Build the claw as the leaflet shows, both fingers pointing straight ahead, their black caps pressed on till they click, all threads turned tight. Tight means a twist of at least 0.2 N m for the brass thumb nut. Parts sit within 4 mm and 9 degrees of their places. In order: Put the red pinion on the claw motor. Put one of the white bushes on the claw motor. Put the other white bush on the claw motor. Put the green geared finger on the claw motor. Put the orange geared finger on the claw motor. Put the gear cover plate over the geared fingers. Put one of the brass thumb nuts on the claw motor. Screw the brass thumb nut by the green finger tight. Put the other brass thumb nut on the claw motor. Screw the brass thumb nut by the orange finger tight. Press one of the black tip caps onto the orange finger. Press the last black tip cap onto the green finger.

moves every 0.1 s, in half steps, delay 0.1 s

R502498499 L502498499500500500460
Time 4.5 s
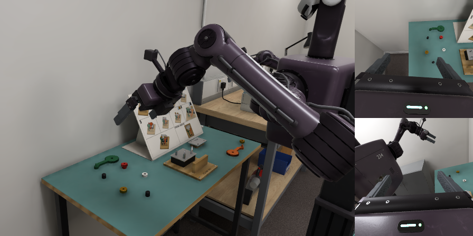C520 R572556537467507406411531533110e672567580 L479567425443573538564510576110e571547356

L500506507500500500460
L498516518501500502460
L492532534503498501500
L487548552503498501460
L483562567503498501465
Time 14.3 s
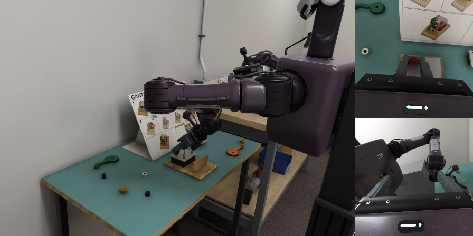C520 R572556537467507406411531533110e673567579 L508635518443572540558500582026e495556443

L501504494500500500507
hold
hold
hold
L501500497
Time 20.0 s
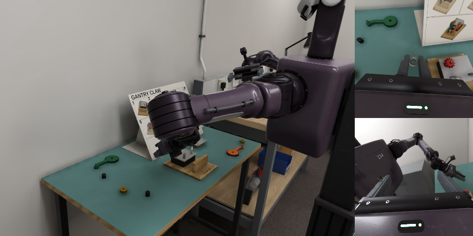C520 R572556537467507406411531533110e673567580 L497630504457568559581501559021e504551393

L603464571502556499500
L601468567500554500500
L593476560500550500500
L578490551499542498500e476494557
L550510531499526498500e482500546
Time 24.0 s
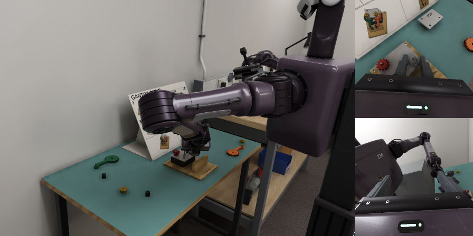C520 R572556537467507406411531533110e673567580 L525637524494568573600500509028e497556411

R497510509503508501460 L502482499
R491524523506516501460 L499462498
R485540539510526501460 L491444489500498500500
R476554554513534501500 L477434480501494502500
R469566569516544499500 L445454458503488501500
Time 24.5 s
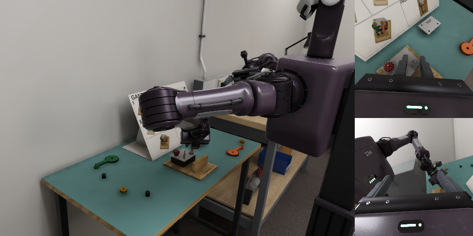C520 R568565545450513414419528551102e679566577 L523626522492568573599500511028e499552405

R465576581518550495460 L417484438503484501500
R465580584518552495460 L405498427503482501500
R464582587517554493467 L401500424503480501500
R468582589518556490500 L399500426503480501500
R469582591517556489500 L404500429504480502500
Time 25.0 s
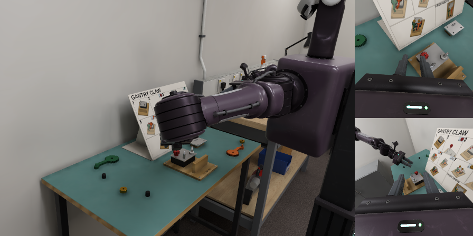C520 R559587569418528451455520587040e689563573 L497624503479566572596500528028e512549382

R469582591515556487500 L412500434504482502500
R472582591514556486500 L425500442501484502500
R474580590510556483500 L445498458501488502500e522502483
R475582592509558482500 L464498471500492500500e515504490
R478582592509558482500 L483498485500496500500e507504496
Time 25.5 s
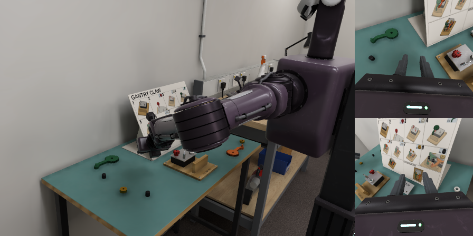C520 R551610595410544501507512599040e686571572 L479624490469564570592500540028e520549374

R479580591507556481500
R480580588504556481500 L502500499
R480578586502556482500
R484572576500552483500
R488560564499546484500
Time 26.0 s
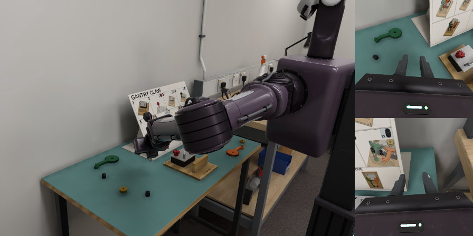C520 R546632619432558544556503583040e669586572 L478624490469564570591500541028e520549374

R491542544499534488500
R493526529500522493500
R497512514499512496500
R499502503
hold
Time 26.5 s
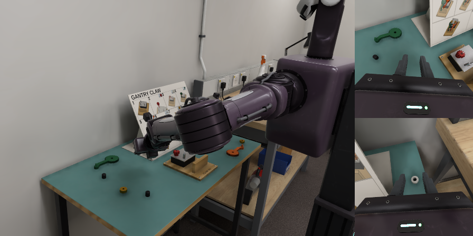C520 R544639626445563555571500571040e660591571 L478624489469564570591500541028e520549374

hold
hold
hold
R503496501 L503498501
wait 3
R501508502
R498518504
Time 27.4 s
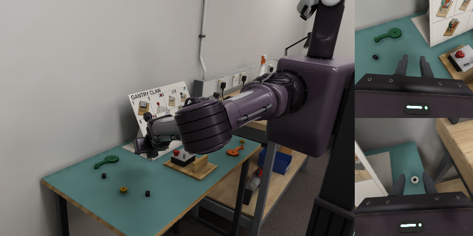C520 R544639627445563555571500571040e660591571 L478624490469564570591500541028e520549374

R494528506
R493532507
R496528508
R499520506
R500512500
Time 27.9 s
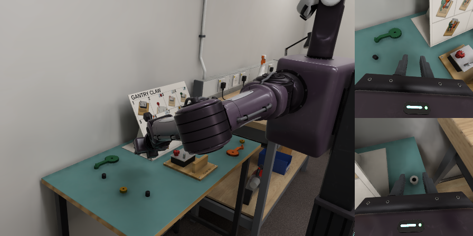C520 R543647629445563555571500571040e656593570 L478624490469564570591500541028e520549374

hold
hold
R503498501499500503460
hold
R503498501500500500500
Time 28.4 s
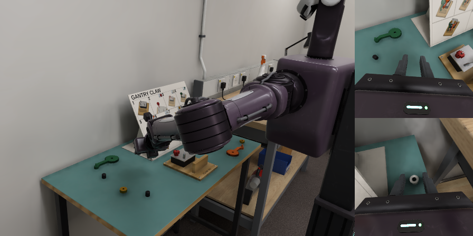C520 R543648629444563555571501571040e657593570 L478624490469564570591500541028e520549374

hold
hold
hold
hold
hold
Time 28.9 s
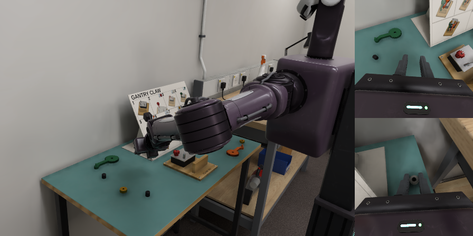C520 R543648629445563555571500571020e656593570 L478624490469564570591500541028e520549374

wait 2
R503484498
R507468496
R527464482
R549468465
R564478445500498500500
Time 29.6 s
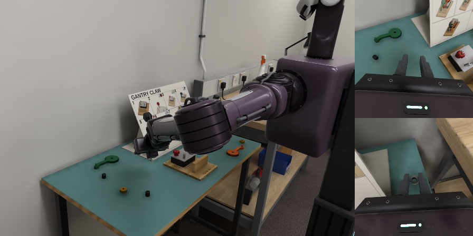C520 R548641625445563555571500571020e664590571 L478624490469564570591500541028e520549374

R564488423500494500500
R537490405500486500500
R506486390500480500500
R482482387500476500500
R468480389500476500500
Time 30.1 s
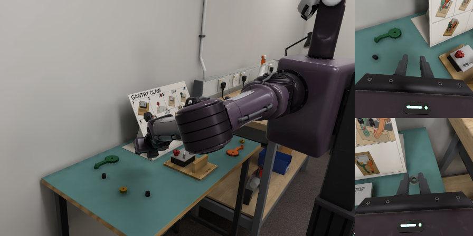C520 R554637599437562547560500580020e677585569 L478624490469564570591500541028e520549374

R461480389498474501500
R458478391498474501500
R456476392500474500500e466530492
R455476393500474500500e459534489
R455478393500474500500
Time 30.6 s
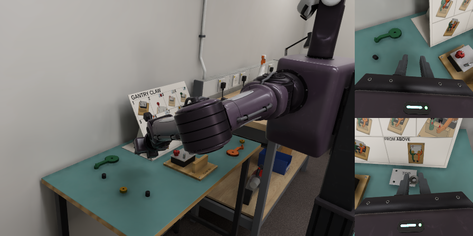C520 R542631569428563530539500592020e670592568 L478624490469564570591500541028e520549374

R455478393500474500500
R456478395500474500500
R456476395498474501500
R457478394498474501500
R457478394500474500500
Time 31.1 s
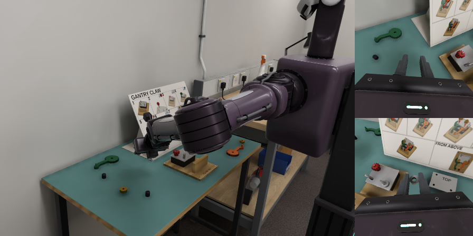C520 R529625539423563512515500599020e654599565 L478624490469564570591500541028e520548374

R457476394500474500500
R459480395500476500500e426524468
R462490408500478500500
R470502424500480500500
R484514455498488501500
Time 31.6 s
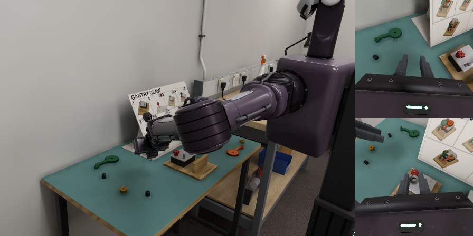C520 R517622513423563495493500600020e635604558 L478624489469564570591500541028e520548374

R497524481
R501518494
hold
R504500499500498500500
hold
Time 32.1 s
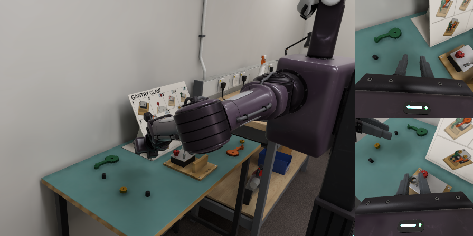C520 R516626511422563493491500600020e635604558 L478624490469564570591500541028e520548374

hold
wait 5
R504502502
R502504503
R502508503
R504508502
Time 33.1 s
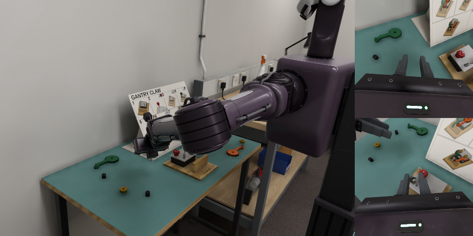C520 R516627511423563492491501600020e635604558 L478624490469564570591500541028e520548374

R503510501
R503510501
R503510501
R504508499
R504510499
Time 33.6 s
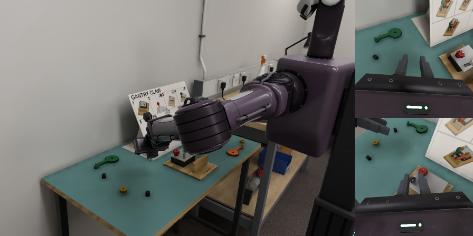C520 R516630511423563492491501600020e636604559 L478624490469564570591500541028e520548374

R503510501
R502510499
R502510499
R503512501
R503518501
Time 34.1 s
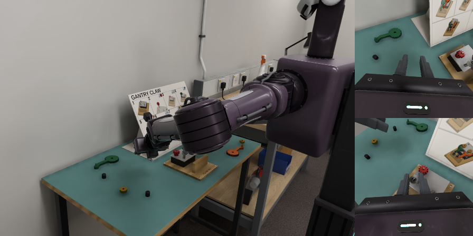C520 R516632511422562493491500600020e637604559 L478624490469564570591500541028e520548374

R500500500500500500500
R503500501501500497500
hold
hold
hold
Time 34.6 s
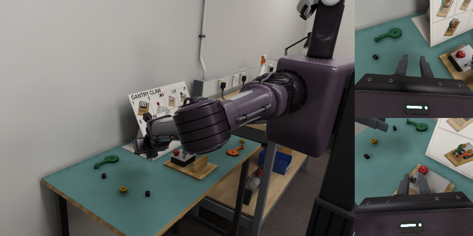C520 R516632511422562493491500600020e637604559 L477624490469564570591500541028e520548374

hold
hold
R503500498
R503504498
R503506498
R503506498
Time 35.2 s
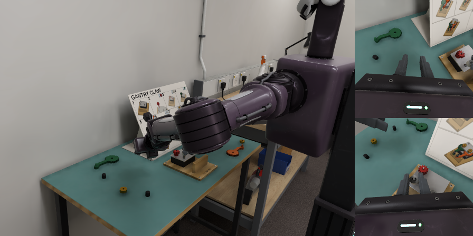C520 R516633511422562493491500600020e637604559 L478624490469564570591500541028e520548374

R504506499
R504508499
R503508498
R503506498
R503504498
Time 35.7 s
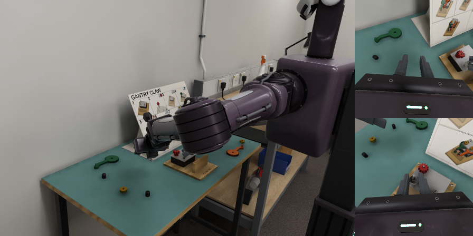C520 R516635511422562493491500600020e637604559 L478624490469564570591500541028e520548374

R503504498
R504506499
R504506499
R503506498
R503506498
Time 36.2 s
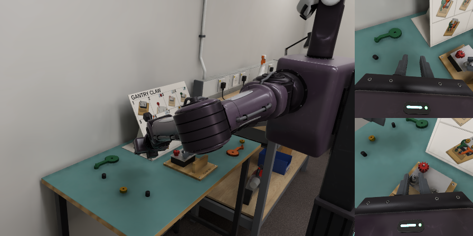C520 R516636511422562493491500600020e637604559 L478624490469564570591500541028e520548374

R503506498
R503506498
hold
R504508499
R503508498501500497500
hold
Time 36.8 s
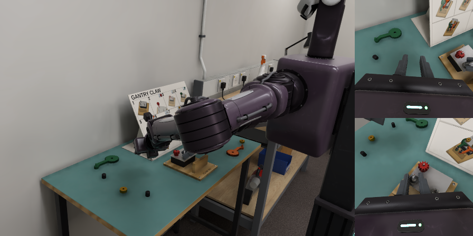C520 R516637511422562493491500600020e637604559 L478624490469564570591500541028e520548374

R503508501
R503506501
R503506501501502497500
hold
R504508502
hold
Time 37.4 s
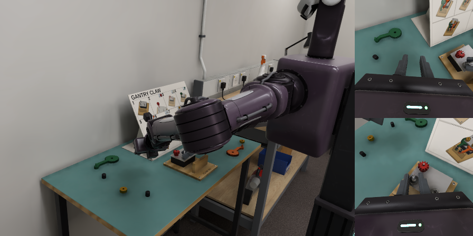C520 R516637511422562494492500600020e637604559 L478624489469564570591500541028e520548374

R504506499
hold
R504508499
R503508501
hold
R501506502
hold
R503506505
hold
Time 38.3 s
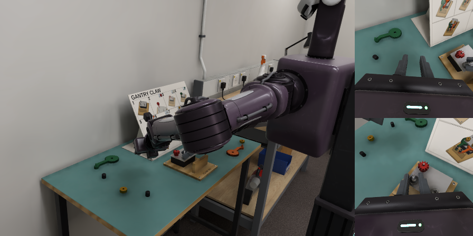C520 R516637511422562493492501600020e637604559 L478624490469564570591500541028e520548374

hold
R506508506
R508508504
hold
R508508502
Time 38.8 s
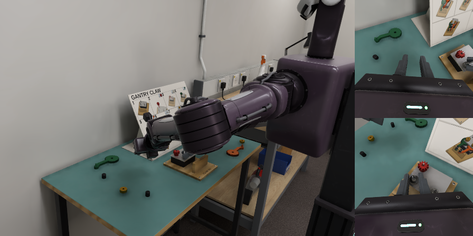C520 R516637511422562493492501600020e638604559 L478624489469564570591500541028e520548374

R509508499
hold
hold
R508508494
hold
R507508496
